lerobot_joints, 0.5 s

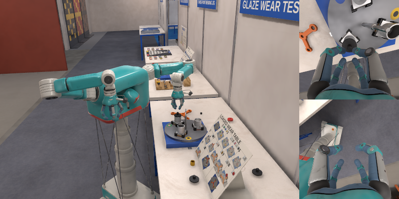R joints 108 91 -82 120 -61 96 -10, 347 -334 333, -1 0 -100, -48 -88 0, 44, tips 0 -29 123, 29 0 123, 0 29 123, -29 0 123. L joints 79 67 -67 128 -84 89 59, 355 227 188, 0 1 -100, 95 -31 0, 27, tips 0 20 123, 20 0 123, 0 -20 123, -20 0 123. Torso joints 492. Base. Camera 1278 -1030 897, -63 67 -38, 74 67 -4
{"right_j1.pos": 107.9, "right_j2.pos": 91.2, "right_j3.pos": -81.9, "right_j4.pos": 120.0, "right_j5.pos": -61.3, "right_j6.pos": 95.5, "right_j7.pos": -9.9, "right_grip.pos": 35, "right_thumb_x.pos": 0.0, "right_thumb_y.pos": -29.0, "right_thumb_z.pos": 122.9, "right_index_x.pos": 28.9, "right_index_y.pos": 0.0, "right_index_z.pos": 122.9, "right_middle_x.pos": 0.0, "right_middle_y.pos": 28.7, "right_middle_z.pos": 123.0, "right_ring_x.pos": -28.7, "right_ring_y.pos": 0.0, "right_ring_z.pos": 122.8, "left_j1.pos": 78.5, "left_j2.pos": 67.2, "left_j3.pos": -67.2, "left_j4.pos": 127.9, "left_j5.pos": -84.4, "left_j6.pos": 89.0, "left_j7.pos": 59.3, "left_grip.pos": 21, "left_thumb_x.pos": 0.0, "left_thumb_y.pos": 20.1, "left_thumb_z.pos": 123.0, "left_index_x.pos": 19.9, "left_index_y.pos": 0.0, "left_index_z.pos": 122.8, "left_middle_x.pos": 0.0, "left_middle_y.pos": -19.9, "left_middle_z.pos": 122.5, "left_ring_x.pos": -19.6, "left_ring_y.pos": 0.0, "left_ring_z.pos": 122.9, "t1.pos": 491.8, "forward.pos": 0.0, "left.pos": 0.0, "turn_left.pos": 0.0}

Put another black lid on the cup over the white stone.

{"right_j1.pos": 107.9, "right_j2.pos": 91.4, "right_j3.pos": -81.9, "right_j4.pos": 120.1, "right_j5.pos": -61.3, "right_j6.pos": 95.5, "right_j7.pos": -9.9, "right_grip.pos": 35, "right_thumb_x.pos": 0.0, "right_thumb_y.pos": -28.7, "right_thumb_z.pos": 123.0, "right_index_x.pos": 28.8, "right_index_y.pos": 0.0, "right_index_z.pos": 122.9, "right_middle_x.pos": 0.0, "right_middle_y.pos": 29.0, "right_middle_z.pos": 123.1, "right_ring_x.pos": -29.1, "right_ring_y.pos": 0.0, "right_ring_z.pos": 122.9, "left_j1.pos": 78.6, "left_j2.pos": 67.1, "left_j3.pos": -67.2, "left_j4.pos": 127.9, "left_j5.pos": -84.4, "left_j6.pos": 89.0, "left_j7.pos": 59.5, "left_grip.pos": 21, "left_thumb_x.pos": 0.0, "left_thumb_y.pos": 20.2, "left_thumb_z.pos": 123.1, "left_index_x.pos": 19.7, "left_index_y.pos": 0.0, "left_index_z.pos": 122.8, "left_middle_x.pos": 0.0, "left_middle_y.pos": -20.4, "left_middle_z.pos": 122.5, "left_ring_x.pos": -20.8, "left_ring_y.pos": 0.0, "left_ring_z.pos": 123.0, "t1.pos": 491.8, "forward.pos": 5.7, "left.pos": 1.5, "turn_left.pos": -1.7}
